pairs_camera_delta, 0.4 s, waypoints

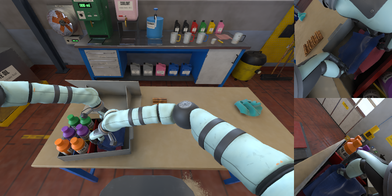R -242 225 572, -5 69 72, -99 4 -10, 0, tips 14 35 104, 17 48 105, 1 45 104. L -253 137 656, -42 65 63, -90 -23 -37, 0, tips 11 -47 100, 19 -44 106, 4 -34 99. Base. Head 0 45. Camera 1506, 0 -69 -72

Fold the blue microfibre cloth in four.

R: position x=-6 y=+12 z=+10 rotation rx=-0.2 ry=-2.1 rz=+2.0 thumb thumb_x=+4 thumb_y=+33 thumb_z=-20 index index_x=-1 index_y=-23 index_z=-12 middle middle_x=+3 middle_y=-10 middle_z=-6 | L: position x=-6 y=+10 z=+11 rotation rx=-0.2 ry=-1.1 rz=+1.1 thumb thumb_x=+6 thumb_y=-23 thumb_z=-17 index index_x=-5 index_y=+26 index_z=-15 middle middle_x=+0 middle_y=+2 middle_z=-1 | base forward=+0 left=+0 turn_left=+0.0
